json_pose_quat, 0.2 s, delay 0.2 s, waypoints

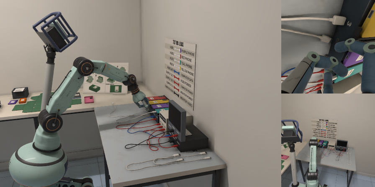R 602 163 51, 44 -4 -90, 85 -30 43, 32, tips 0 27 101, 20 11 133, -20 11 132. Base. Camera 170 -1496 710, 22 93 -30, 97 -24 -2
{"arm": {"position": [0.602, 0.163, 0.051], "rotation": [0.150, 0.789, 0.570, 0.172], "gripper": 0.032, "thumb": [0.000, 0.027, 0.101], "index": [0.020, 0.011, 0.133], "middle": [-0.020, 0.011, 0.132]}, "base": [0.000, 0.000, 0.000]}

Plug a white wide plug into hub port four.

{"arm": {"position": [0.603, 0.163, 0.051], "rotation": [0.148, 0.786, 0.575, 0.171], "gripper": 0.033, "thumb": [0.000, 0.028, 0.101]}}
